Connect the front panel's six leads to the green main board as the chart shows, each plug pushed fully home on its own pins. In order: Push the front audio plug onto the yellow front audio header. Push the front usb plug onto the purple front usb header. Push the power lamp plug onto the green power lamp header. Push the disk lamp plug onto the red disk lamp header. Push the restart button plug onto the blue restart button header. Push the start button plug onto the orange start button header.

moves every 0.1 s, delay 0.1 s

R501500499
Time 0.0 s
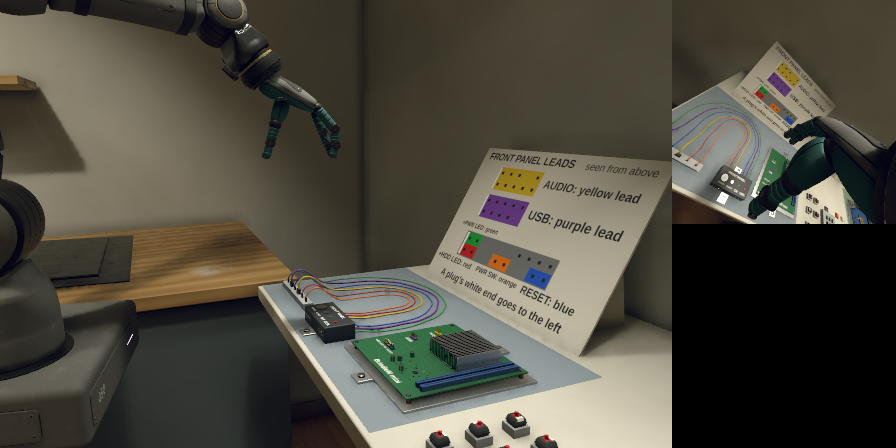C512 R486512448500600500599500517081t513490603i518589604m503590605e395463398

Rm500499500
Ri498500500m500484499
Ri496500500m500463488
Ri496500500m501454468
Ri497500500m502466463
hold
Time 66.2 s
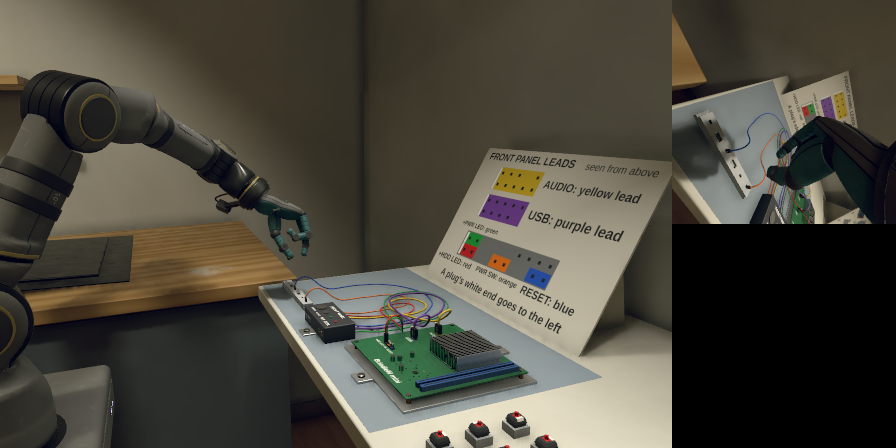C512 R480560481524591465592490538006t513526604i513553606m506536562e420498413

R495512513500507499500
R497514510500506499500
R497515509501506500500
R497516508501506500500
R498515507500506499500
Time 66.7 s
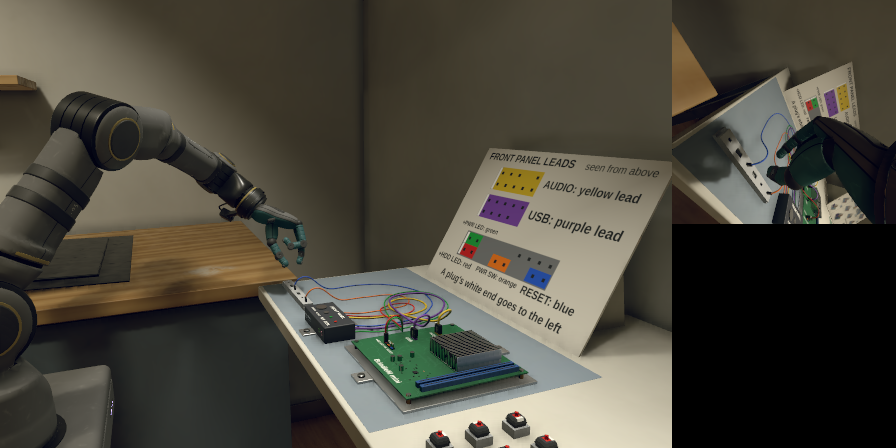C512 R478566486521591463595489528006t513526604i513553606m506536562e423503419

R499510504500504499500
hold
R500500500
hold
hold
R502505496
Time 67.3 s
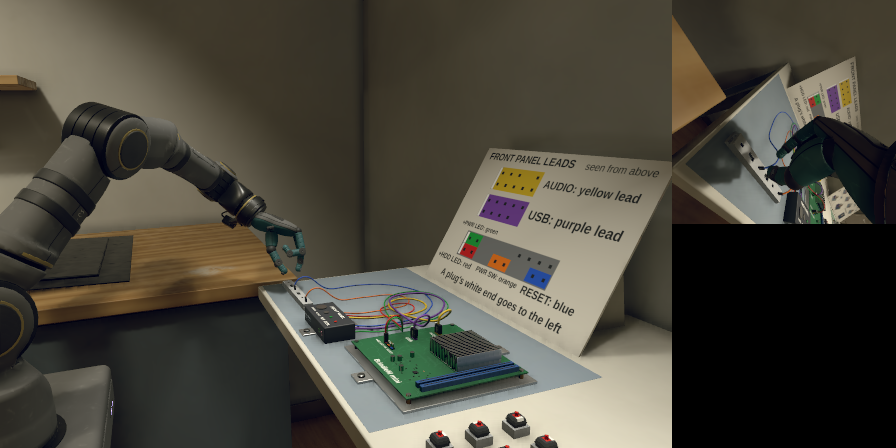C512 R477569488520590462596488524006t513526604i513553606m506536562e424506423

R504511494
R505515493
R504515493500500501500
R503512494
R502508495
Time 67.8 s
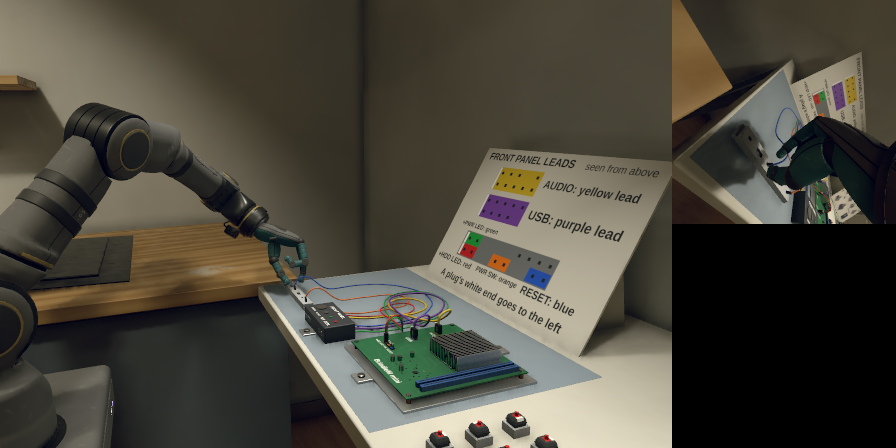C512 R478575485520590462596489524006t513526604i513553606m506536562e424506423

R502504497
hold
R501501499
hold
hold
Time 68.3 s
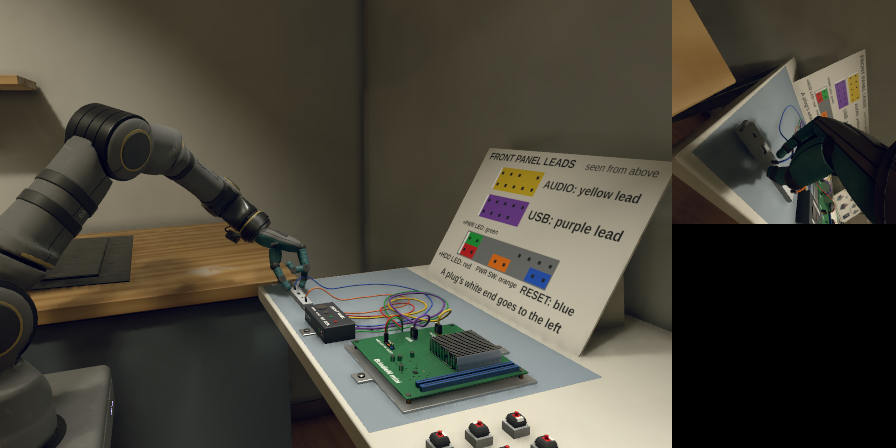C512 R479577484520591462597489524006t513526604i513553606m506536562e425506423

hold
R500499499
R500498499
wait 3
Rt500502501i500496500
Rt500504501i500494500
Rt500505500i501494500
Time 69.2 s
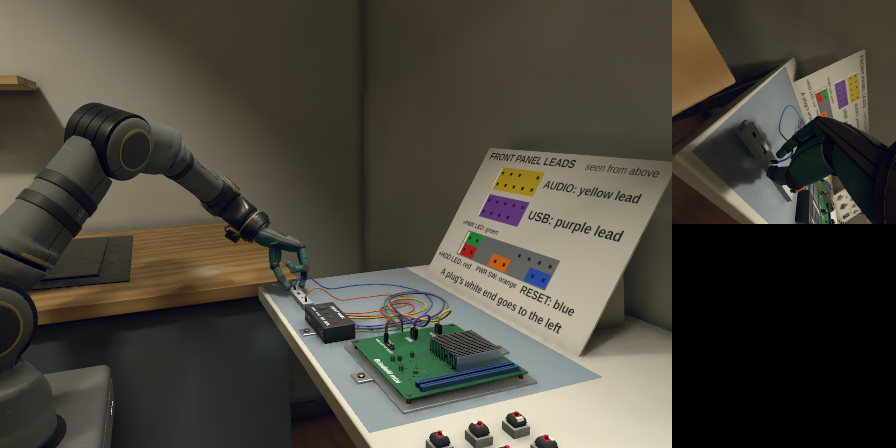C512 R479576484520591462597489524005t513527605i513551606m506536562e425506423

Rt500506500i501493500
Rt500506499i501494499
Rt500506500
Rt500503499
Rt501507498i501492498m500500499
